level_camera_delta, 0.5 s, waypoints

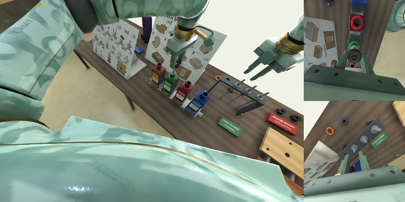R 413 332 283, -1 100 0, 30 0 -95, 28. L 107 329 344, 1 100 0, -76 0 -65, 37. Base. Camera 568, 0 90 43, 100 0 0

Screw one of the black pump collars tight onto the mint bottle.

R502504500500500500500 L499500500500500500496 B500500500
